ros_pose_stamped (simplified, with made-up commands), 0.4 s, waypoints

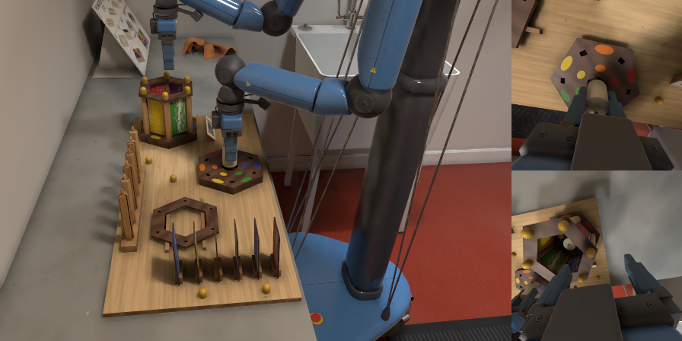R 522 -254 215, 0 0 -100, 0 -100 0, 94. L 367 50 80, 0 0 -100, 1 -100 0, 37. Base. Camera 457 1041 726, -13 -81 -58, -99 13 4
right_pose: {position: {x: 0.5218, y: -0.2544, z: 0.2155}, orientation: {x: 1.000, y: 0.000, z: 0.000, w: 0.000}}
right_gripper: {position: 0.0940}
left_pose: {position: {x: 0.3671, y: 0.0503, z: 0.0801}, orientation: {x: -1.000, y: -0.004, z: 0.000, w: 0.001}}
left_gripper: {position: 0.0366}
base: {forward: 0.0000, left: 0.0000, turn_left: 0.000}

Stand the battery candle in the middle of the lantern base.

right_pose: {position: {x: 0.5215, y: -0.2536, z: 0.2149}, orientation: {x: 1.000, y: 0.000, z: 0.000, w: 0.000}}
left_pose: {position: {x: 0.3651, y: 0.0506, z: 0.0661}, orientation: {x: -1.000, y: 0.000, z: 0.000, w: 0.000}}
left_gripper: {position: 0.0004}
base: {forward: 0.0002, left: 0.0009, turn_left: -0.001}
